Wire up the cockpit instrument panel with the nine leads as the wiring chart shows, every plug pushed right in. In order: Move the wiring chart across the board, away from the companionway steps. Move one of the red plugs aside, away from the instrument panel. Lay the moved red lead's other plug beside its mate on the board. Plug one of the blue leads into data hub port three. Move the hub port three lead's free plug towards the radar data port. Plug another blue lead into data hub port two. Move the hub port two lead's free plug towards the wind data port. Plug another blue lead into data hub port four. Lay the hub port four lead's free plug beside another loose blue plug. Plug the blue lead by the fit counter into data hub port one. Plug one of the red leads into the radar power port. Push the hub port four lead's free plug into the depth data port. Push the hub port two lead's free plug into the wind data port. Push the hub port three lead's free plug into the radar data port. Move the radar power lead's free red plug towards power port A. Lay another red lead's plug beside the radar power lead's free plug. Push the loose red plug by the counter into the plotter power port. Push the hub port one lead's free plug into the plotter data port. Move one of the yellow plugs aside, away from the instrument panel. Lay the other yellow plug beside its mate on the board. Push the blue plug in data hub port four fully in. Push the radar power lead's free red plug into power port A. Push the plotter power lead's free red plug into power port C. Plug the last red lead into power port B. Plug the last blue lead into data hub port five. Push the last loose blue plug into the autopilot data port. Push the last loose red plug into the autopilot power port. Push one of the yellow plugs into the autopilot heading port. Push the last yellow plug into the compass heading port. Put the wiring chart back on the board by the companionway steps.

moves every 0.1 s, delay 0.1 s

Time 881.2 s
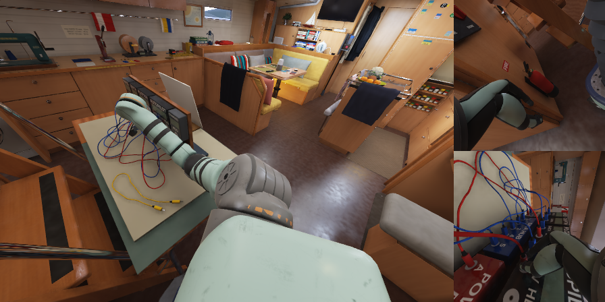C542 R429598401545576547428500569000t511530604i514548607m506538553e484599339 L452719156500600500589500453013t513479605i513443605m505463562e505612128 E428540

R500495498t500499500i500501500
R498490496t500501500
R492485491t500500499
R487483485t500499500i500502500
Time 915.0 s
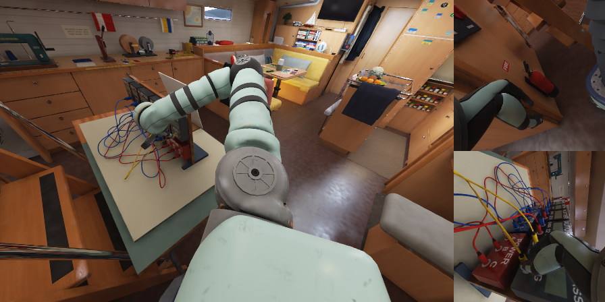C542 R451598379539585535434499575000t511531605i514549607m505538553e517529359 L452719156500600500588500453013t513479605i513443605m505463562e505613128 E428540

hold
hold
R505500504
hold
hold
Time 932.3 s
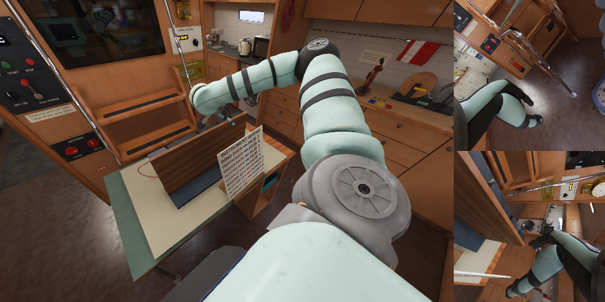C545 R505588384563576518472500596079t512494604i517584606m503587605e552526346 L413719202500600500550500414013t513479605i513443605m505463562e444613149 E460545

R525519491495478512500t500512500m500488500
R527521491494476513500t500508500i500494499m500488500
R526522491493476512500i500497500m500495500
R519523493494481509500i500495500m500495500
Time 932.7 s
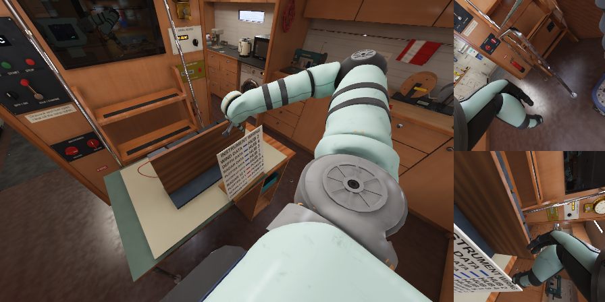C545 R514597381541587528443501582051t512509605i517573605m503572605e574530339 L413719202500600500550500413013t513479605i513443605m505463562e443613149 E460545

R512523495496488505500i500496500m500497500
R505524497498494503500t500499500i500501500m501500500
R500524499t501509499i500496500m500497500
R499523500t500501500i500498500m500499500
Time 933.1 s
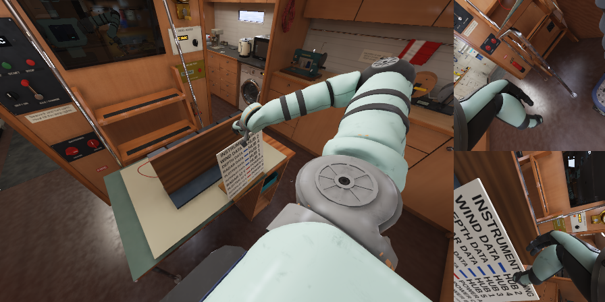C545 R518608379530591529431500572047t512510605i517570606m504569605e584532333 L413719202500600500550500414013t513479605i513443605m505463562e443613149 E460545

R501520499t501507499i500493499m500496499
R501515499t500496500i500499500m500499500
R501509499500500500500t500502500i500498500m500498500
R500504499t500503500i500495500m500496500
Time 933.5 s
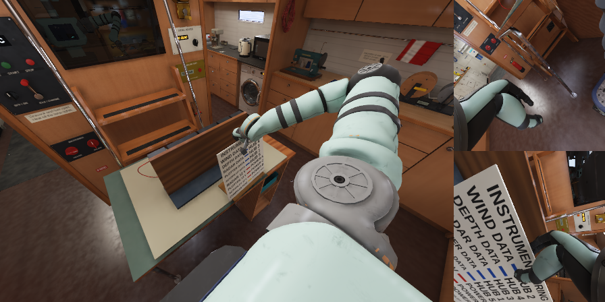C545 R518616379530591529431500572039t513514604i517566605m503567605e582535335 L413719202500600500550500414013t513478605i513443605m505463562e444613149 E460545

Ri500495500m500495500
Rt500504500i500495500m500495500
Rt500504500i500495500m500495500
Ri500495500m500495500
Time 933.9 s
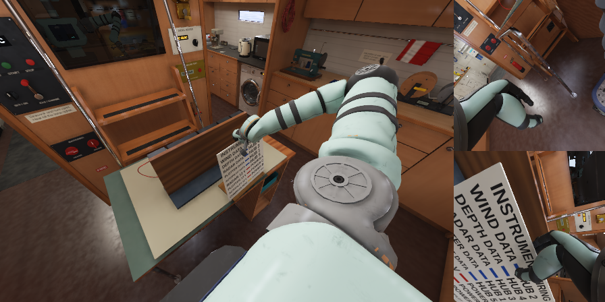C545 R518617379530591529431500572030t513518604i517561605m503562605e581535336 L413719202500600500550500414013t513479605i513443605m505463562e444613149 E460545

Rt500504500i500495500m500495500
Rt500504500i501495500m500495500
Rt500504500i501495500m500495500
Rt499504500i500495500m500495500
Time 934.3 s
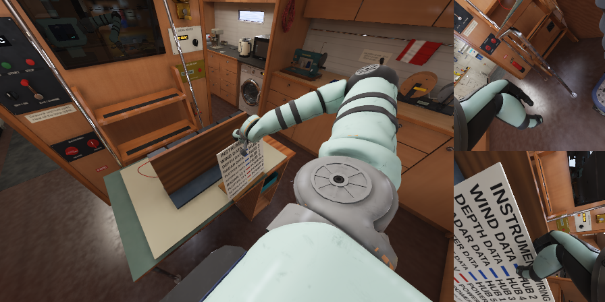C545 R518617379530591529431500572020t513522605i518554605m503555605e581535336 L413719202500600500550500414013t513479605i513443605m505463562e444613149 E460545

Rt499504500i500495500m500495500
Rt500504500i500495500m500495500
Rt500505500i500495500m500495500
Rt500505500i500495500m500495500
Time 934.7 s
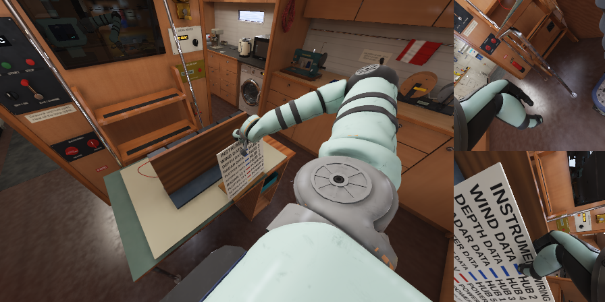C545 R518617379530591529431500572010t513527605i518549606m504550605e581535336 L413719202500600500550500414013t513479605i513443605m505463562e444613149 E460545

Rt500505500i500494500m500495500
Rt500505500m500500499
Rm500501500
Rt501514494i499489495m500495497
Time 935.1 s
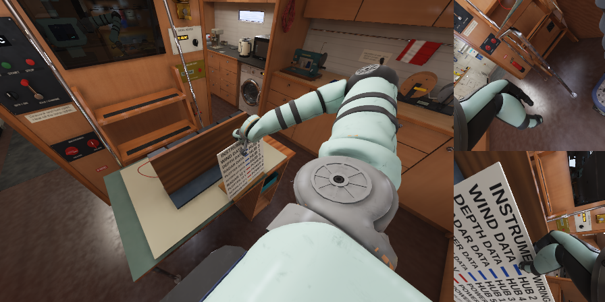C545 R518617379530591529431500572002t513531605i518545606m503547605e581535336 L413719202500600500550500414013t513479605i513443605m505463562e444613149 E460545

Rt504527485i498480489m501489495
Rt506536477i497474484m501486493
hold
Rt506534479
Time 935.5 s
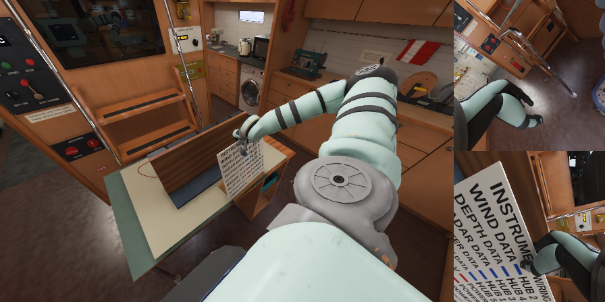C545 R518617379530591529431500572000t512534604i518543605m503545605e581535336 L413719202500600500550500414013t513479605i513443605m505463562e444613149 E460545

hold
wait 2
R499497500
hold
hold
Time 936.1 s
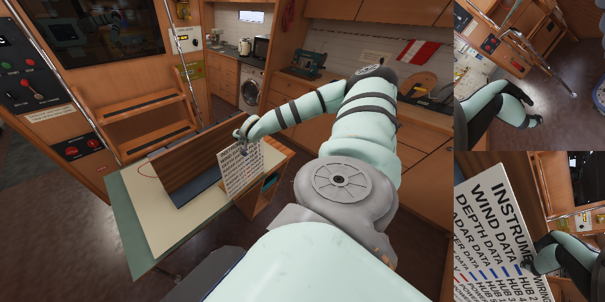C545 R518617379530591529431500572000t512534604i517543605m501545605e581535336 L413719202500600500550500414013t513479605i513443605m505463562e444613149 E460545

hold
R500496498
R502495496
R505493493
R507490491
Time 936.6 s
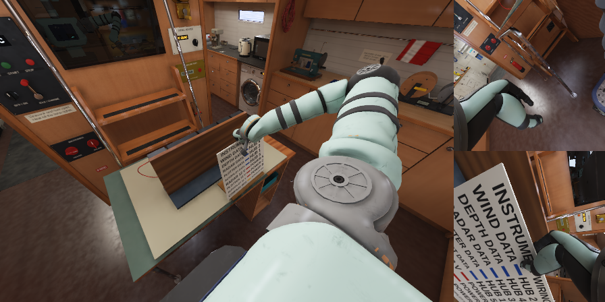C545 R519617379530591529431500572000t512533604i517543605m501545605e582535335 L413719202500600500550500414013t513479605i513443605m505463562e444613149 E460545

R507485491
R507480491
R507475491
R506470492
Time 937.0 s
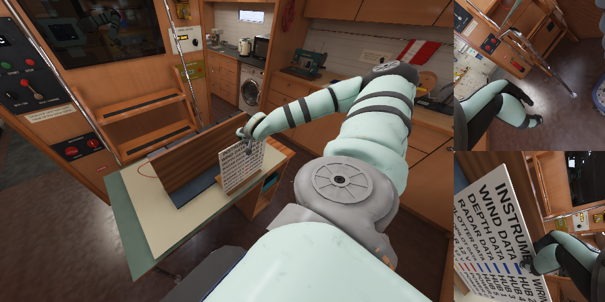C545 R522611375530591529431499572000t513533604i517543605m501543604e587532331 L413719202500600500550500414013t513479605i513443605m505463562e444613149 E460545

R505467493
R504464494
R502459496
R500455498
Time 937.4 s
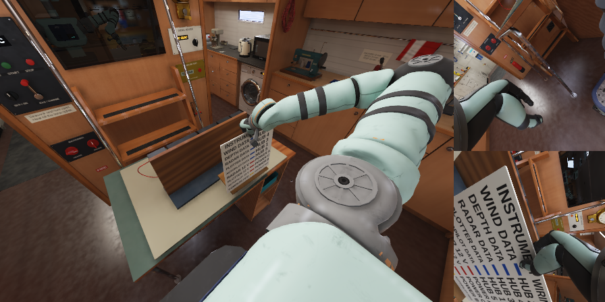C545 R525598372530591529431500572000t513533604i517543605m501543604e593528323 L413719202500600500550500414013t513478605i513443605m505463562e443613149 E460545

R499452499t504534478
R499450500
R499450500
R499450500
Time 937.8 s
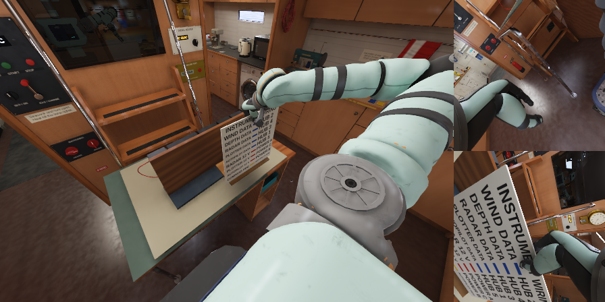C545 R525581372530591529431499572000t513533604i517543605m501543604e596526318 L413719202500600500550500414013t513479605i513443605m505463562e443613149 E460545

R499450499
R499450499
R499450500
R498451500
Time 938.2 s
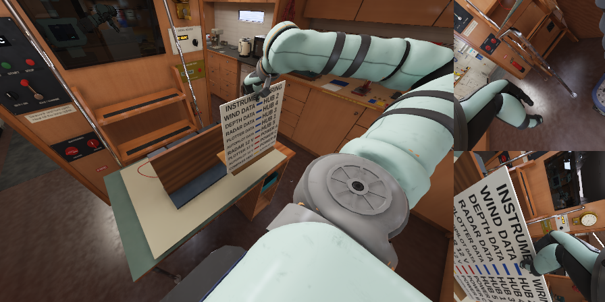C545 R525557372530591529431500572000t513533604i517543605m501543604e597524317 L413719202500600500550500414013t513479605i513443605m505463562e443613149 E460545

R498453500
R499457500
R499467499
R499478499
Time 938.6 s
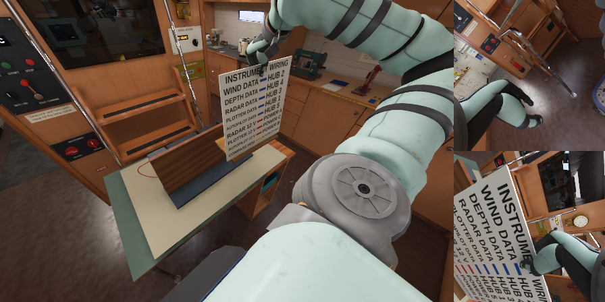C545 R525537372530591529431500572000t513533604i517543605m501543604e593523320 L413719202500600500550500414013t513479605i513443605m505463562e444613149 E460545

R499488500
Rt503534479i498474484m503489493
hold
hold
